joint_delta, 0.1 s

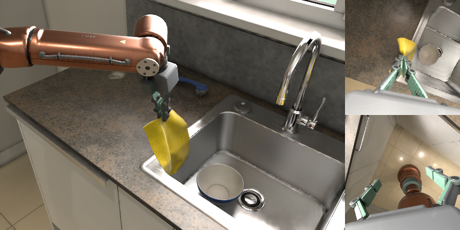R joints 107 40 -73 83 -72 97 -112, 510 13 1150, 0 0 -100, 0 -100 0, 138. L joints 31 100 -30 91 88 -79 60, 506 734 1023, 14 20 -97, 80 -59 -1, 2. Torso joints 391. Camera 443 2 1580, 10 79 -61, 99 -9 4

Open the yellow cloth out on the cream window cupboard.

L424566488496554575458498
